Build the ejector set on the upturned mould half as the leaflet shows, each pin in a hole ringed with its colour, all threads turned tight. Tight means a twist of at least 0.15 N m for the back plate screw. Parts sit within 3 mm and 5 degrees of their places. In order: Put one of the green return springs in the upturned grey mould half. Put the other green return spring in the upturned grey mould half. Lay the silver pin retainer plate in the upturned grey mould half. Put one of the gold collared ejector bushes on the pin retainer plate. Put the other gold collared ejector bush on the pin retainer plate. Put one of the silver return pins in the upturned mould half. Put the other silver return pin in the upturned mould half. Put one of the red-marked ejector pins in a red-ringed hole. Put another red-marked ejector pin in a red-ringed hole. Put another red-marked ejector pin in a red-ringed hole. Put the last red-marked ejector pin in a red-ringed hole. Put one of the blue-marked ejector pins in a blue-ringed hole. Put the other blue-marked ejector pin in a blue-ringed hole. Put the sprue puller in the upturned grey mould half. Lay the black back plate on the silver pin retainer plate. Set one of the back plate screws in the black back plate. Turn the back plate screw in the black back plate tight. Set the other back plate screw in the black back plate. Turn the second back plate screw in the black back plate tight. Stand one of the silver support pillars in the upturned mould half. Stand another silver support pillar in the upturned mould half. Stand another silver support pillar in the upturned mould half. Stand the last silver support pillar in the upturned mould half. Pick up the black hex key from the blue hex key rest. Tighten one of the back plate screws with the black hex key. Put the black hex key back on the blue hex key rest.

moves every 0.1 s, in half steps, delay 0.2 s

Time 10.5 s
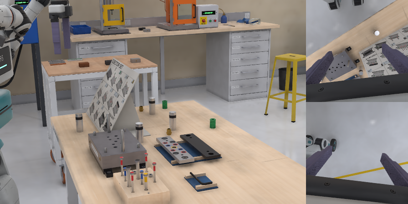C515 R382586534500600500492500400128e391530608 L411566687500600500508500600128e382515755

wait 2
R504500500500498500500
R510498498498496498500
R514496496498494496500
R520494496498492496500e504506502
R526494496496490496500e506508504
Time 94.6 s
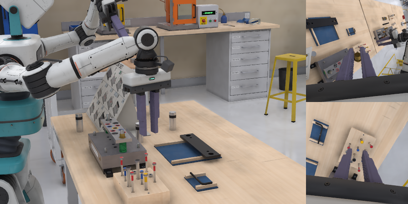C515 R494606557500600500417500445027e424564550 L473556679543559431497425434017e419562779

L482492480516520476500
L480492480516520476500
L480494480516520474500
L480494480514520474500e500488496
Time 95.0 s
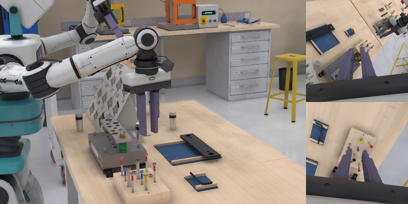C515 R494606557500600500417500445027e424564550 L468554673543559432469439428017e421559776

L480492480514522474500
L480494482516522474500
L480496482516520474500
L480496480516520474500
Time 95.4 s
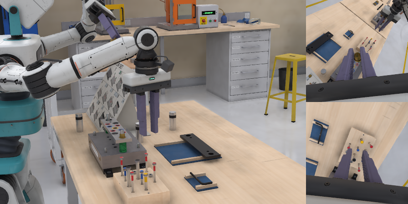C515 R494606557500600500417500445027e424564551 L464552669544558431446456428017e421557775

L480496482516522476500
L480502482516522476500
L480514482516520474500
L480542484516518476500
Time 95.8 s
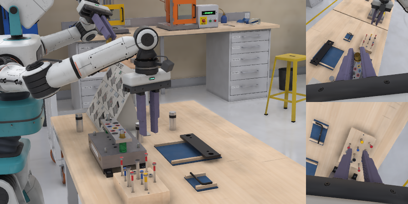C515 R494606557500600500417500445027e424564551 L460552665545558431430475433017e422556773

L482572486514516480500
L490590490508512488500
L494596496504506494500
L498590498
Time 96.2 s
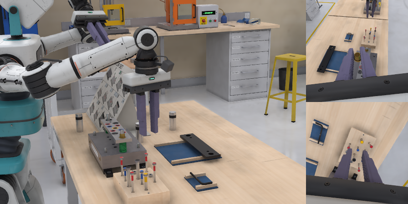C515 R494606557500600500417500445027e424564551 L456561662546557432418497443017e423559773

L498582500e492542514
L500580500
L500580500
L500580500
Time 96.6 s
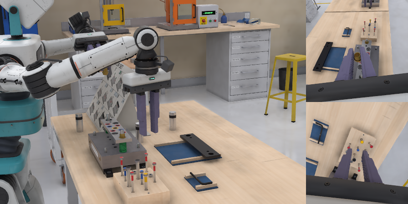C515 R494606557500600500417500445027e424564551 L455581661545557432417500445017e422571777

L500578502
L500578502
L500576500
L500564500
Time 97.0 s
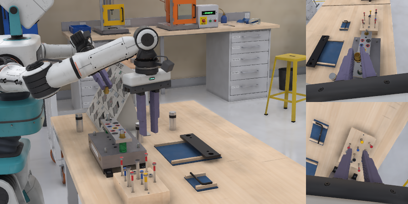C515 R494606557500600500417500445027e424564551 L455601661545557432417500445017e418584779

L500548500
L500526500
hold
hold
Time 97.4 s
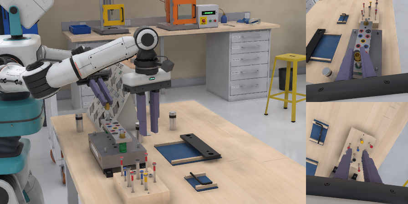C515 R494606557500600500417500445027e424564551 L455613661545557432417500445017e416590780

hold
hold
L502508500
L504520502
L504528502
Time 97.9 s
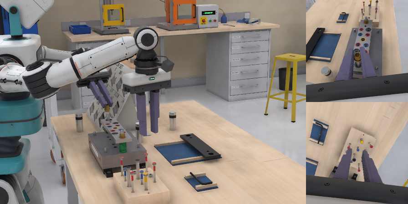C515 R494606557500600500417500445027e424564551 L455614661545557432417500445017e416591780

L502532500
L500530500
L500528500
L500522500
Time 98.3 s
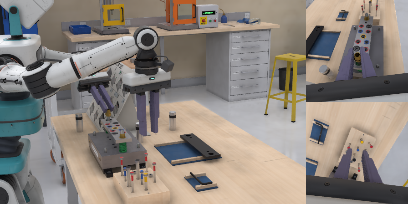C515 R494606557500600500417500445027e424564551 L456620661545557432417500445017e415594780

L500518500
L500510500
hold
hold
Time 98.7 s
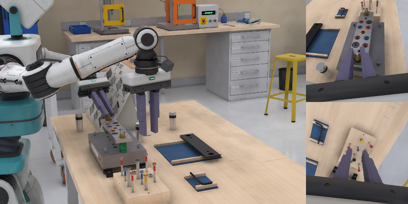C515 R494606557500600500417500445027e424564551 L456624661546557431417500445017e413597781

L502506502
L502504502
hold
L502502502
L500502502
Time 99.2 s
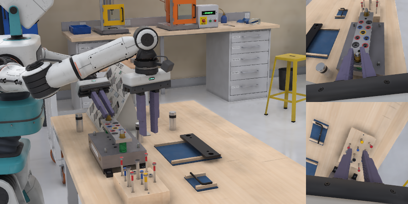C515 R494606557500600500417500445027e424564550 L456624661545557431417500445017e413597781

hold
L498502500
hold
L500502498
hold
L502506500
L500510500
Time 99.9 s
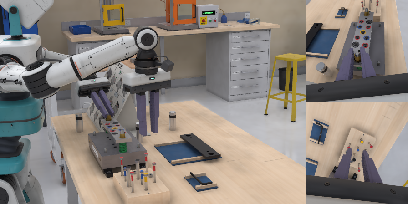C515 R494606557500600500417500445027e424564551 L456624661546557432417500445017e414597780

hold
hold
L502506500
L504504500
L504502502
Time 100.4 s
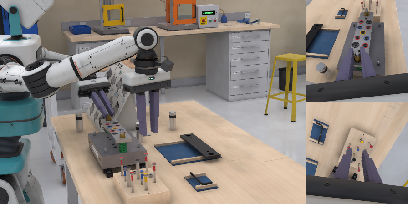C515 R494606557500600500417500445027e424564551 L456624661546556431417500445017e413597781

L502502504
L500502504
L498502502
L498502500
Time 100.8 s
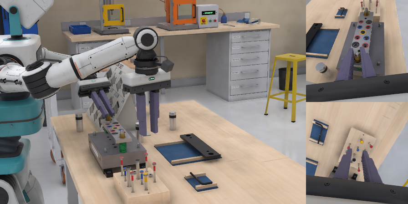C515 R494606557500600500417500445027e424564550 L456624661545557431417500445017e413597781

L498502498
L500502498
L502504496
L502506498
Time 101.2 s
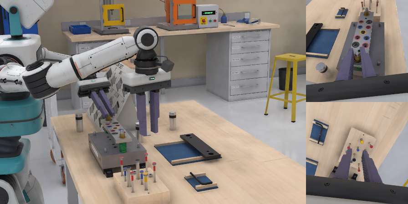C515 R494606557500600500417500445027e424564551 L456624661546557432417500444017e414597780

L500510500
L500510502
hold
hold
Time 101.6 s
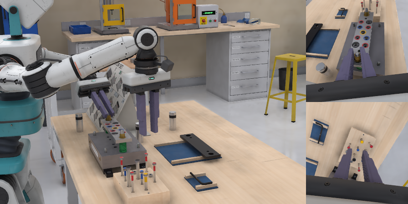C515 R494606557500600500417500445027e424564551 L456624661546557431417500445017e413597781

L500506500
L500502500502500502540
L500500500502500502540
L500500500502500500540
L500500500500500500540
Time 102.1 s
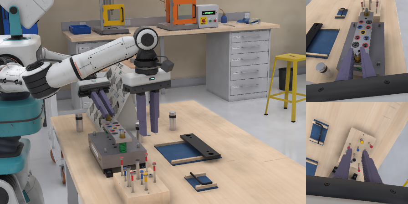C515 R494606557500600500417500445027e424564550 L456624661545557431417500445017e413597781

L500500500500500500540
L500500500500500500539
hold
hold
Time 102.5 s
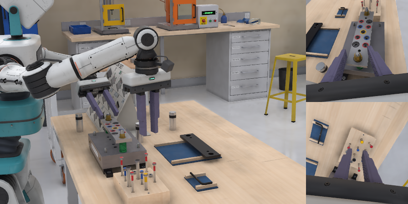C515 R494606557500600500417500445027e424564551 L456624661545557432417500445057e414597781

hold
hold
hold
hold
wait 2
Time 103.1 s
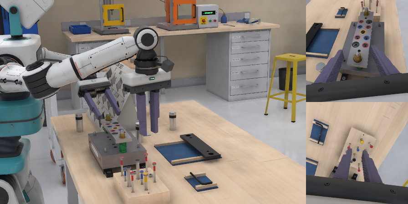C515 R494606557500600500417500445027e424564551 L456624661545557432417500445072e414597781

L500500500500502500500
L500504502502504502500
L500510504504508502500
L500512504506510502500
L498512504506510502500
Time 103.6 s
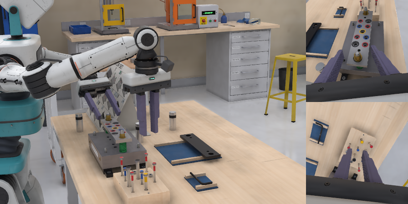C515 R494606557500600500417500445027e424564551 L456625661543558431415500447072e414596781

L496512502504508504500
L498512502504508504500
L498510504504510502500
L500508504504508502500
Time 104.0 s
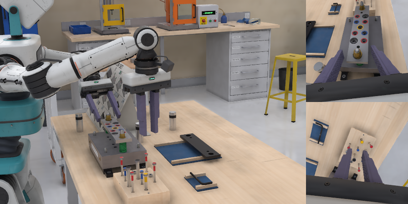C515 R494606557500600500417500445027e424564551 L455627662537562431412500453072e414593782

L500506502
hold
hold
L500498500500500500460
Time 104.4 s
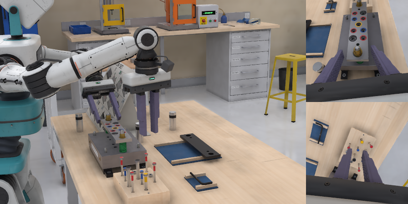C515 R494606557500600500417500445027e424564551 L455629663533564431410500457072e414591782

L500498500500502500460
L500500500500500500460
hold
L500500500500500500460
L502500500500500500490
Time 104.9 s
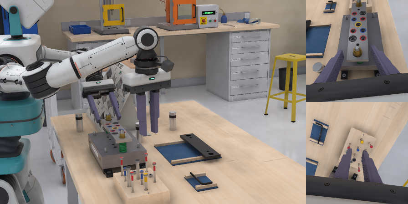C515 R494606557500600500417500445027e424564551 L455629663533564430410500457064e414591782

L504500500500498500490
L504500500500496500490
hold
L502500500
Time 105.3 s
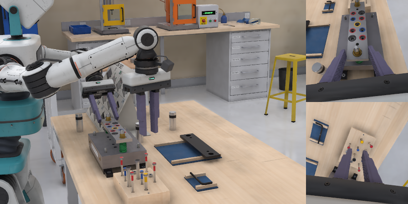C515 R494606557500600500417500445027e424564551 L454629663532564430409500458058e414591782

hold
hold
L502500500
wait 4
L504500500500498500514
hold
L504500500500496500500
hold
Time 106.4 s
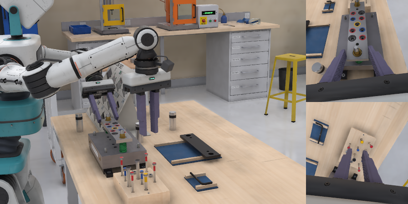C515 R494606557500600500417500445027e424564551 L454629663531564430409500459058e414591782

hold
hold
L500498500
L500480500
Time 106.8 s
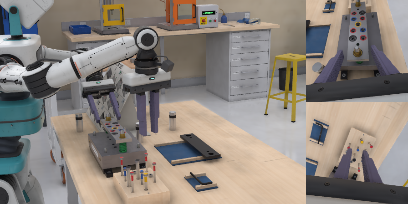C515 R494606557500600500417500445027e424564551 L455629662532564430409500458072e414591782

L500456500
L504436508500496500500
L508422520500492500500
L519422538502488500500
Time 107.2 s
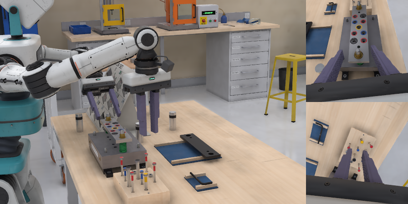C515 R494606557500600500417500445027e424564551 L455624663533564430410500457072e415588782

L527424554500482500500
L531426561500478500500
L531430565500476500500
L531430565500476500500
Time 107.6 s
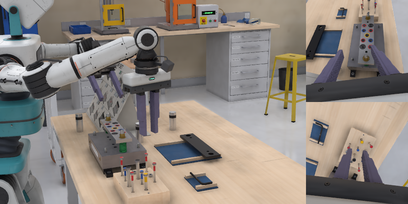C515 R494606557500600500417500445027e424564551 L459607671540564434414500449072e413578786

L531430567500476500500
L533432569500476500500
L533438573500474500500
L535448577502474500500
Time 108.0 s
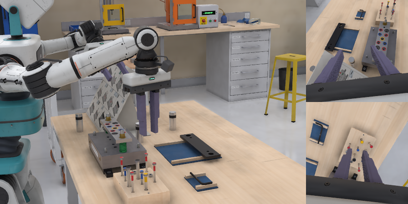C515 R494606557500600500417500445027e424564551 L465591685551564442425500434072e407570792

L540456583502474500500
L540468589500474500500
L540478593500474500500
L542488595500476500500
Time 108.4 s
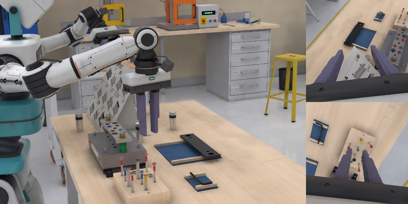C515 R494606557500600500417500445027e424564551 L473579703561564454440500420072e401565796

L542496595500476500500
L540502591500476500500
L535504581502478500500
L523516556502486500500
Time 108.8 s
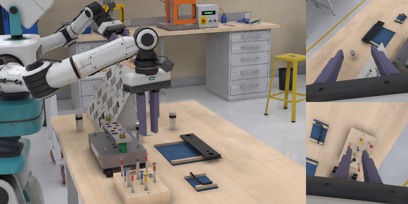C515 R494606557500600500417500445027e424564550 L482575724568564466456499410072e394566800

L513524528500494498500
L504518510500498498500
hold
hold
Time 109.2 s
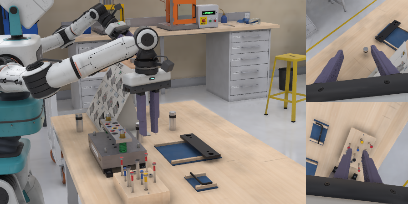C515 R494606557500600500417500445027e424564550 L487578737572564474466500406072e390568802

hold
B500500499
B500500489
B500500472
R498500496 L502500496 B500500458
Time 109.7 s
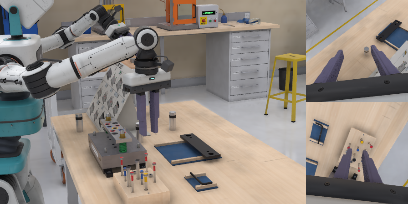C515 R494606557500600500417500445027e424564550 L487579737572564474466500406072e390568802

B500500456
B500500466
B500500484
R502500504 L500500506
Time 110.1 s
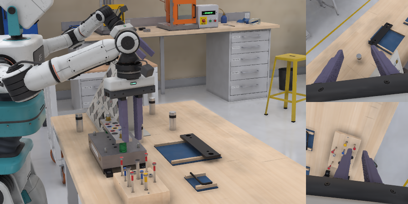C515 R481606542500600500411500454027e410564544 L494579722569564466456500410072e405568797

hold
hold
hold
R504508520500502500500
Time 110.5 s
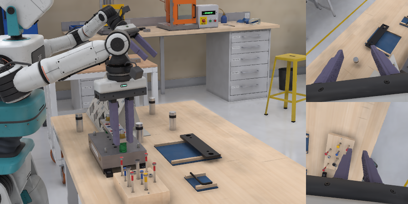C515 R477606539500600500410500457027e407564542 L496579719568564464453500412072e408568796

R511516546500504500503
R515524568500508500500
R519530582500510500500
R522534588500510500500
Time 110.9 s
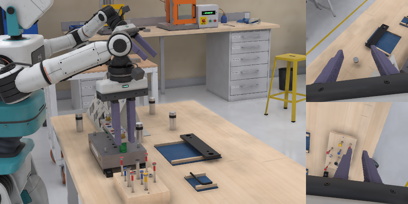C515 R479609545500600500409500459028e408566543 L496579719568564464453500412072e408568796

R520536590500510500500
R517546580502508500500
R515552564502506500500
R509550536
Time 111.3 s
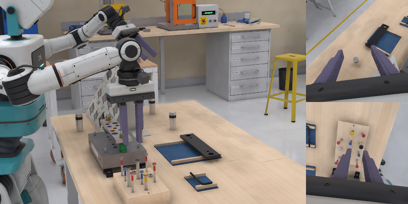C515 R483616565500600499406500466030e413569546 L496579719568564464453500412072e408568796

R502540514
R500522502
hold
hold
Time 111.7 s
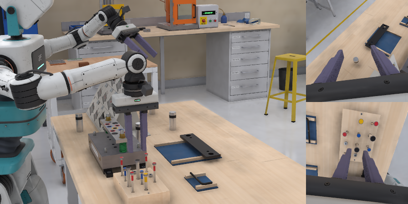C515 R484627572500600500405500468030e415572547 L496579719568564464453500412072e408568796

hold
R500514500
R500528500
R500532500500502502500
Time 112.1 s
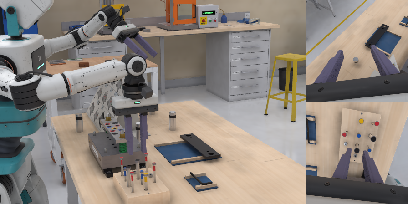C515 R485627572500600500405500468030e415572547 L496579719568564464453500412072e408568796

R500526502
R500516502
hold
hold
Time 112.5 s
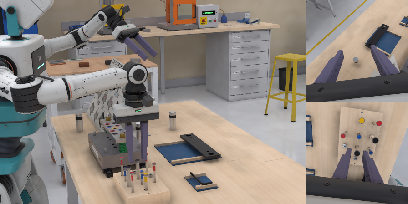C515 R485633572499600500405500469030e415574547 L496579719568564464453500412072e408568796

R500500500500500500470
hold
hold
hold
hold
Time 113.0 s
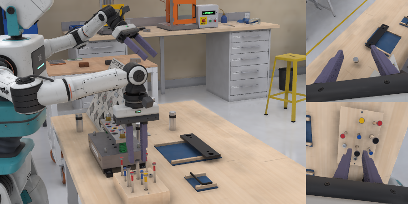C515 R485634572499600500405500469017e415574547 L496579719568564464453500412072e408568796

hold
R500496500
R500476500
R500454500
R500438500
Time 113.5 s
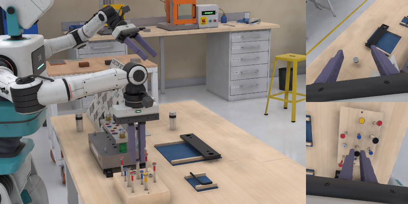C515 R484633572499600500405499469015e415574547 L496579719568564464453500412072e408568796

R498432504
R486428520e502468504
R473430541
R459444563
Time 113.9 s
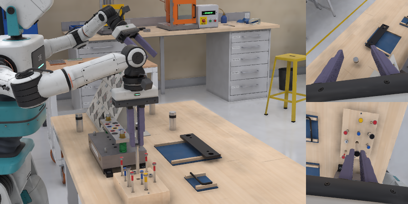C515 R484619573500600500405500469015e416570548 L496579719568564464453500412072e408568796

R449462579e494480498
R446470583e498474502
R446470583e500466506
R446470583e504466510
